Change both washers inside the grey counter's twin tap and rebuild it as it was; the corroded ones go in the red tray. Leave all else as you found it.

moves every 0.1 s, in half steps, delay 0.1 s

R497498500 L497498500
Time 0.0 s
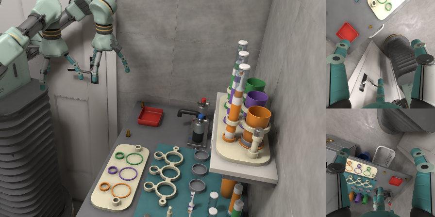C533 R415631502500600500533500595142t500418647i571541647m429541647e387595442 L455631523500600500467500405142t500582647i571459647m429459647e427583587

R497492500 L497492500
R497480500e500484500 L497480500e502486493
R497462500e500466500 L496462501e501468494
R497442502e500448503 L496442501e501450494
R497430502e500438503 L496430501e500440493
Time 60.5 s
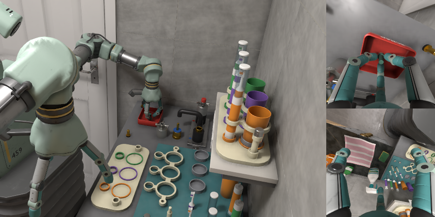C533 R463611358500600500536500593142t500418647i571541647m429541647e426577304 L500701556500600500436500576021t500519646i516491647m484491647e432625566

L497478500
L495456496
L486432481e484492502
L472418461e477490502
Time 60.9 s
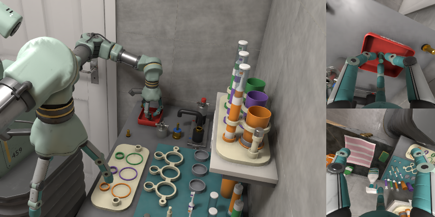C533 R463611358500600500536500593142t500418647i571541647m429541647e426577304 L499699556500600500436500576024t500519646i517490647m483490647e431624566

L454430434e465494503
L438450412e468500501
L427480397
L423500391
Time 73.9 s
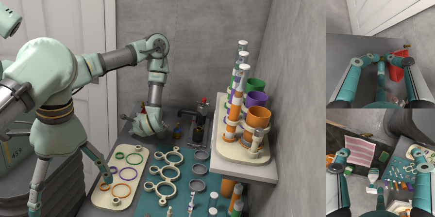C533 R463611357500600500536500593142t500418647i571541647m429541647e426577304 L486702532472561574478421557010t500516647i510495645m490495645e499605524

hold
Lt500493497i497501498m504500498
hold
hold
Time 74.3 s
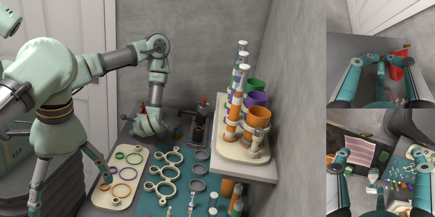C533 R463611358500600500536500593142t500418647i571541647m429541647e426577304 L486702532472561574478421557010t500516647i510495645m490495645e500605523

L499500498t500495498i498501499m503500499e515488469
Lt500499500i499500500m501500500e526476444
L498500501t500501500i501499500m499500500
Lt500502500i503498500m498499500
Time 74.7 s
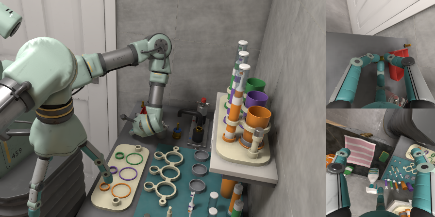C533 R463611358500600500536500593142t500418647i571541647m429541647e426577304 L486702531472561574478421557010t500517647i510495645m490495645e501603520

Lt500503499i504498500m496498500
L497498502t500504500i506497501m494497501
L497486500t500506500i507496501m492495501
L497472500t500505500i506496501e487484517
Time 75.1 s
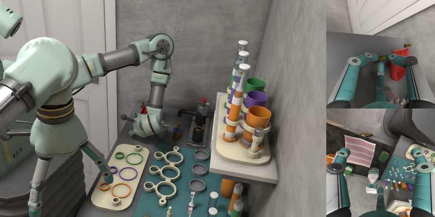C533 R463611358500600500536500593142t500418647i571541647m429541647e426577304 L486703532472562573478421558019t500521647i514492645m486493646e503602516

L497454500t500501500m495497501e481472521
L497446500499500498500i503498501e470466537
L497454502488500494500e452466563
L495468504475500489500m499499500e429468589
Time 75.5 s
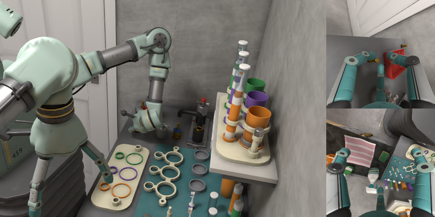C533 R463611358500600500536500593142t500418647i571541647m429541647e426577304 L486697532472562573478422558029t500524647i519489646m481489647e500598520

L495484504463500487500
L495490504457500485500
L495494504455500483500
L495494504455500483500
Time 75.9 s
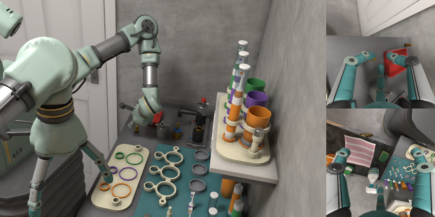C533 R463611358500600500536500593142t500418647i571541647m429541647e426577304 L486694532477576560473435571030t500523647i520489647m480489647e488593534

L497496502455500483500
L497496502455500483500
L497496502454500481500
L496496501454500481500
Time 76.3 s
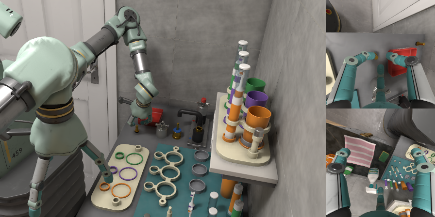C533 R463611358500600500536500593142t500418647i571541647m429541647e426577304 L486694532484590540468457584030t500523647i520489647m480489647e470591548

L495496504454500481500
L495496504455500483500
L494496505455500483500
L495496504457500482500
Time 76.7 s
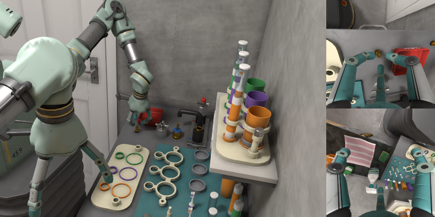C533 R463611358500600500536500593142t500418647i571541647m429541647e426577304 L486695532492598520465479591030t500523647i520489647m480489647e456585553

L498496504468500486500
hold
L498496501
hold
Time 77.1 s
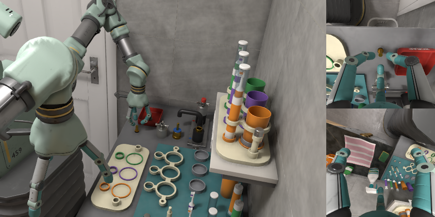C533 R463611358500600500536500593142t500418647i571541647m429541647e426577304 L486695532500600501464499593030t500523647i520489647m480489647e447581555

hold
hold
hold
Le491514509
Le479526518
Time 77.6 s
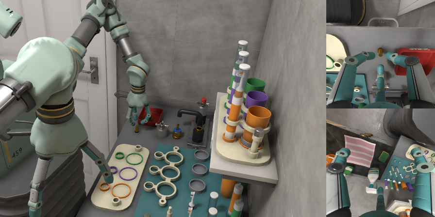C533 R464611358500600500536500593142t500418647i571541647m429541647e426577304 L486695532500600500464500593030t500523647i520489647m480489647e446581555

Le470542527
Le467548529
Le464550529
Le469552525
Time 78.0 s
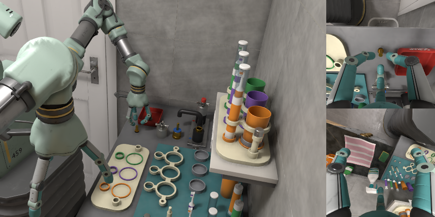C533 R463611358500600500536500593142t500418647i571541647m429541647e426577304 L486695532500600500464500593030t500523647i520489647m480489647e442586558

Le472554523
Le471550521
Le473550520
Le476550518
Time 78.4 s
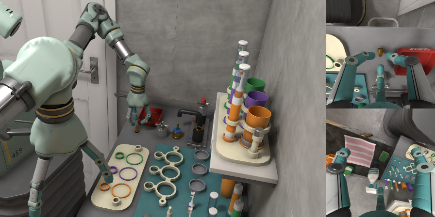C533 R463611358500600500536500593142t500418647i571541647m429541647e426577304 L486694532500600500464500593030t500523647i520489647m480489647e437593562

Le477550517
Le481550514
Le484550512
Le481552511
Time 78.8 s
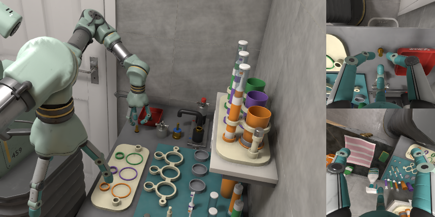C533 R463611358500600500536500593142t500418647i571541647m429541647e426577304 L486694532500600500464500593030t500523647i520489647m480489647e433601564

Le484552509
Le481554509
hold
Le491532504
